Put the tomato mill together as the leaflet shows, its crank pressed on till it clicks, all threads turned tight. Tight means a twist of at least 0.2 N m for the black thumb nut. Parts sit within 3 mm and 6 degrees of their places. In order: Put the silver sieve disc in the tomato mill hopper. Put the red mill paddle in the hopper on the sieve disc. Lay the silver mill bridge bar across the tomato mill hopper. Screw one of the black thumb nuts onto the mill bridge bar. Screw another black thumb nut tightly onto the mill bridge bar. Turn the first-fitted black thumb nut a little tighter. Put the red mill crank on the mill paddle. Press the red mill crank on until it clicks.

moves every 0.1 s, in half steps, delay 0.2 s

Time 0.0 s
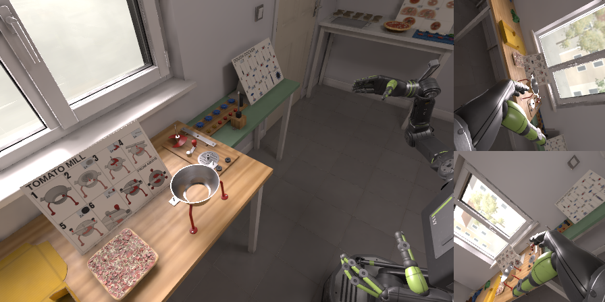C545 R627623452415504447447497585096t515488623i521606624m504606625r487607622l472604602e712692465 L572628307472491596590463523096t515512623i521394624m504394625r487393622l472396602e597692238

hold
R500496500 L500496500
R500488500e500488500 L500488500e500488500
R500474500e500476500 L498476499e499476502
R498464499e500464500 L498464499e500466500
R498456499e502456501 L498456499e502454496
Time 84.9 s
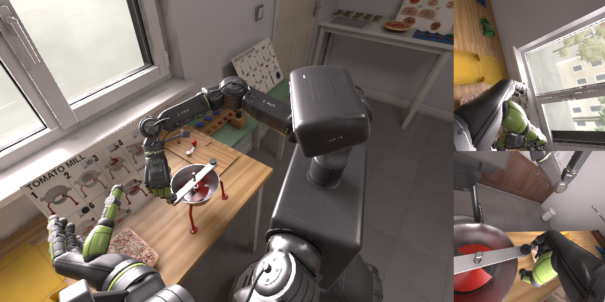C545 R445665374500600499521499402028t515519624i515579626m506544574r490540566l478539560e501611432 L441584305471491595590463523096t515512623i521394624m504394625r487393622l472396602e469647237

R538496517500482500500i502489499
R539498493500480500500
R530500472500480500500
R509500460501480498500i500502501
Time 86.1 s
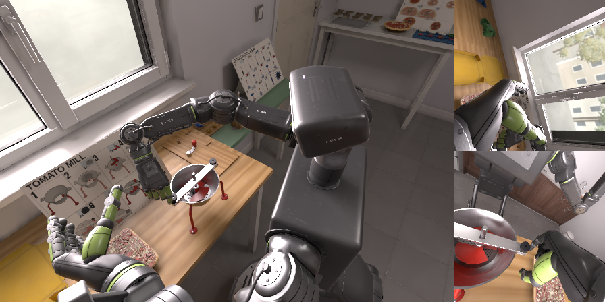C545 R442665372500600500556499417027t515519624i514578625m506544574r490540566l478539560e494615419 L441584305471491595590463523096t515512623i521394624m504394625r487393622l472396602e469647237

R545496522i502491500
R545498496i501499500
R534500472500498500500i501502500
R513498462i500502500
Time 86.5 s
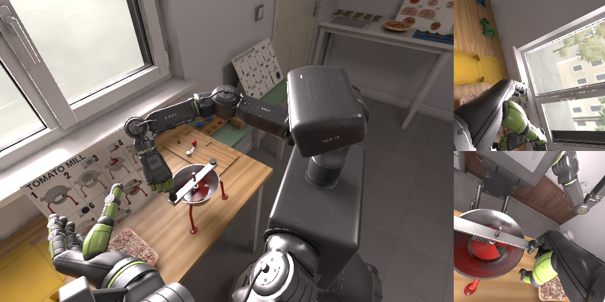C545 R447665378500600499555500417023t515519624i515571625m506544574r490540566l478539560e498613428 L442583306471491595590463523096t515512623i521394624m504394625r487393622l472396602e469646237

R494498459i499506500
R476498468i498507500
R459498479i498507500
R460500504i498498500
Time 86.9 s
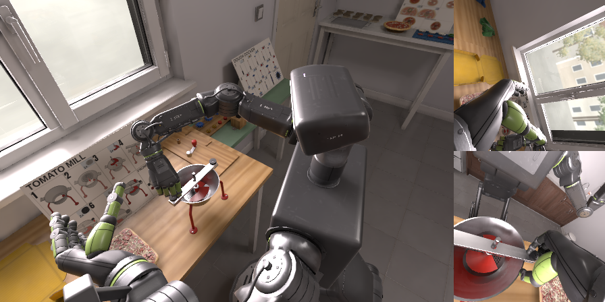C545 R450665372501600500557499418025t515519624i517575625m506544574r490540566l478539560e496613424 L443583306471491595590463523096t515512623i521394624m504394625r487393622l472396602e469647237

R470498525i499495500
R492498538i499496500
R513496540i500496500
R530496529i500496500
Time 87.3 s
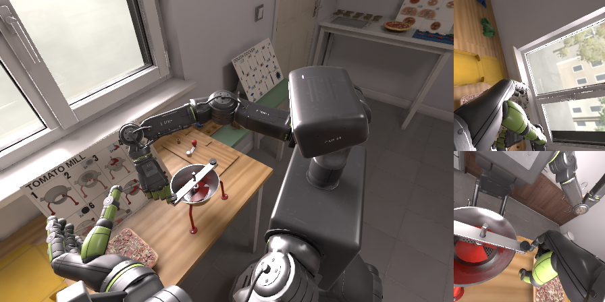C545 R442665374500600499556499417026t515519624i514577625m506544574r490540566l478539560e494615419 L441583305471491595590463523096t515512623i521394624m504394625r487393622l472396602e469647237

R540498513i501498500
R540500491i500501500e513486522
R533500474i500504500e505486507
R513498464i500505501e496498491
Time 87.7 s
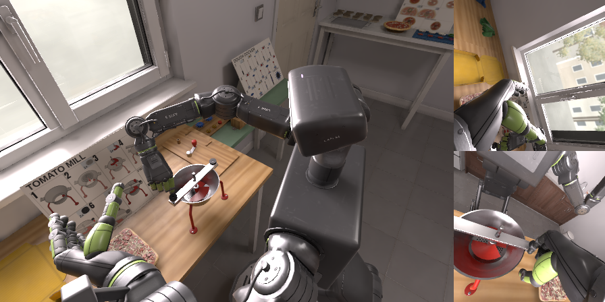C545 R447665378500600499556500417023t515519624i515570625m506544574r490540566l478539560e498613427 L442583306471491595590463523096t515512623i521394624m504394625r487393622l472396602e469647237

R496498460i499508501
R477498466i498509501
R460496478i497509501
R459498502i498500500
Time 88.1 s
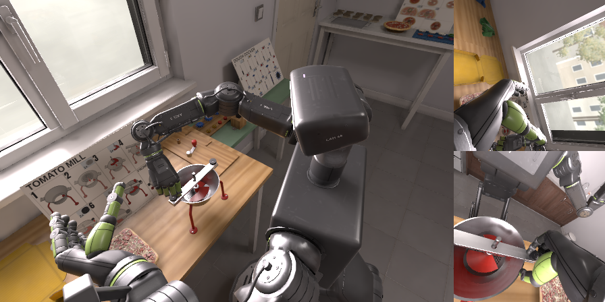C545 R450665372501600500557499418025t515519624i517575626m506544574r490540566l478539560e496613424 L443583306471491595590463523096t515512623i521394624m504394625r487393622l472396602e469647237

R469498522i499496500
R493498537i500496499
R513498540i500496499
R529498530i501495500
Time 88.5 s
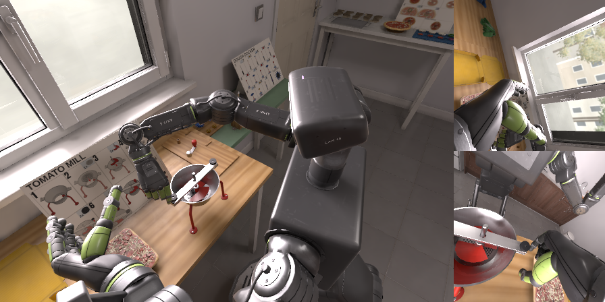C545 R442665373500600499556499417028t515519624i513579626m506544574r490540566l478539560e494614419 L441583305471491595590463523096t515512623i521394624m504394625r487393622l472396602e469646236

R542498514i501498500
R541498494i501501501
R533500474i501504501
R514498462i500505501
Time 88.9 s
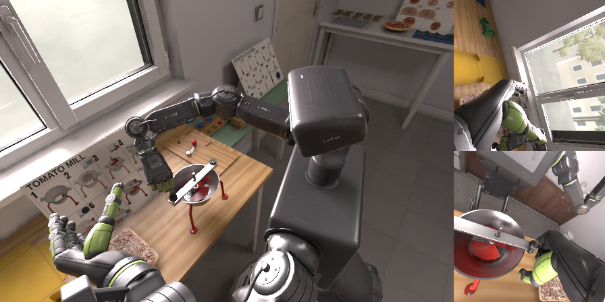C545 R447665378500600499556500417023t515519624i515570625m506544574r490540566l478539560e498613427 L442583306471491595590463523096t515512623i521394624m504394625r487393622l472396602e469646237

R496498460i499506500
R476498468i498507500
R461498480i498505500
R458498504i498498500
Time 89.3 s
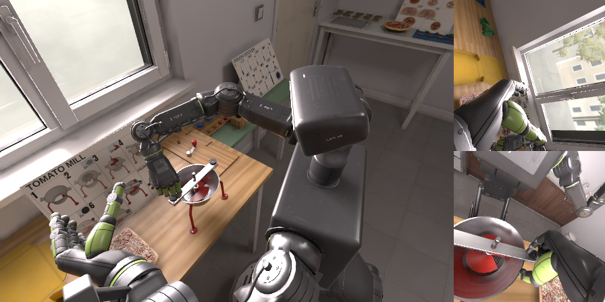C545 R450665372500600500557499418026t515519624i517576626m506544574r490540566l478539560e496613423 L443583306471491595590463523096t515512623i521394624m504394625r487393622l472396602e469647237

R467498521i499495500
R486498520
Ri500497500
hold
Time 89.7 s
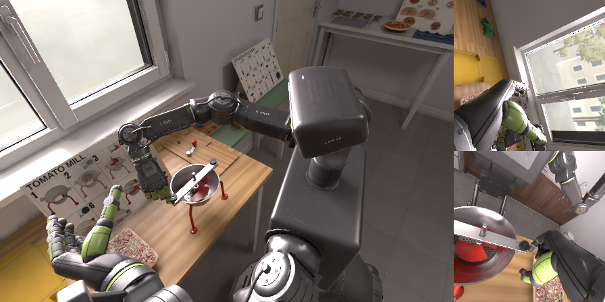C545 R441665372500600499556499417026t515519624i515576626m506544574r490540566l478539560e493615417 L442583306471491595590463523096t515512623i521394624m504394625r487393622l472396602e469646236

hold
hold
hold
hold
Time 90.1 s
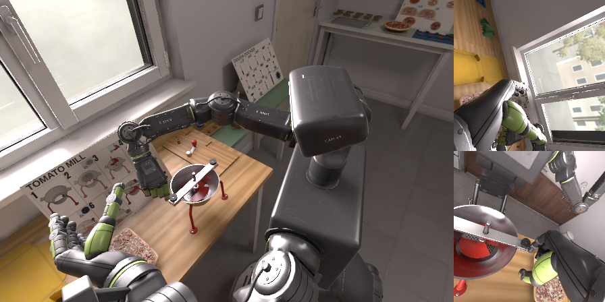C545 R442665372500600499556500417026t515519624i515575626m506544574r490540566l478539560e493615417 L442583306471491595590463523096t515512623i521394624m504394625r487393622l472396602e469647237

R502498501
hold
hold
hold
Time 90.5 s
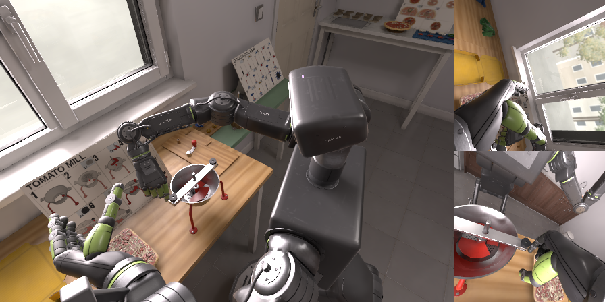C545 R441665372500600499556500417026t515519624i515575626m506544574r490540566l478539560e493615417 L442583306471491595590463523096t515512623i521394624m504394625r487393622l472396602e469647237

R505498503
R507496508
R508494511
R511494510
R513496511
